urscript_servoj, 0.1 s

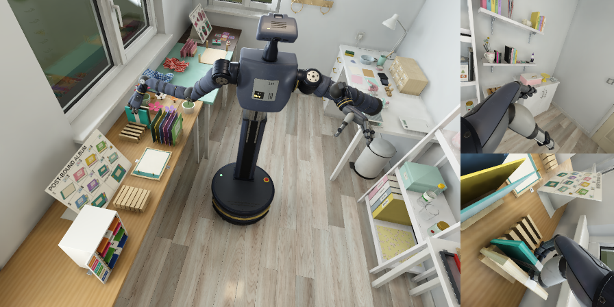R joints -26 31 104 61 43 -77 -103, -67 -795 150, -28 -38 -88, 96 -16 -24, 20, tips 15 29 125, 23 64 125, 6 64 126, -10 40 66, -21 40 59. L joints 59 73 -29 141 37 -99 123, 493 330 596, 78 -23 -58, -41 -89 -20, 96, tips 15 12 123, 21 -106 124, 4 -106 125, -13 -107 122, -28 -104 102. Torso joints 815. Base. Camera 1263 -155 1263, -68 1 -74, -7 99 8
servoj([-0.4472, 0.5487, 1.8177, 1.0709, 0.7560, -1.3437, -1.8032]) # right
rq_move(203) # right
set_thumb([0.015, 0.029, 0.125]) # right
set_index([0.023, 0.064, 0.125]) # right
set_middle([0.006, 0.064, 0.126]) # right
set_ring([-0.010, 0.040, 0.066]) # right
set_little([-0.021, 0.040, 0.059]) # right
servoj([1.0236, 1.2675, -0.5086, 2.4667, 0.6482, -1.7256, 2.1459]) # left
rq_move(0) # left
set_thumb([0.015, 0.012, 0.123]) # left
set_index([0.021, -0.106, 0.124]) # left
set_middle([0.004, -0.106, 0.125]) # left
set_ring([-0.013, -0.107, 0.122]) # left
set_little([-0.028, -0.104, 0.102]) # left
set_torso([0.815])
set_base([0.000, 0.000, 0.0000])

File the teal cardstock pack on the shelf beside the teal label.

rq_move(255) # right
set_thumb([0.015, 0.036, 0.125]) # right
set_index([0.023, 0.060, 0.125]) # right
set_middle([0.006, 0.058, 0.126]) # right
set_little([-0.022, 0.040, 0.058]) # right
set_base([0.000, 0.000, 0.0001])
